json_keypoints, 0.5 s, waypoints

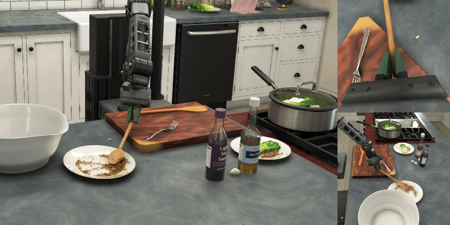R 472 -221 993, 37 -32 -87, -64 -77 1, 11. Camera 2032 -1020 1638, -81 49 -33, 50 86 5
{"arm": {"points": [427.8, -181.9, 1097.4, 482.6, -208.6, 992.9, 462.4, -232.8, 993.3]}}

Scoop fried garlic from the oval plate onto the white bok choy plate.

{"arm": {"points": [433.9, -115.6, 1125.2, 502.5, -140.7, 1029.5, 487.6, -153.0, 1024.1]}}
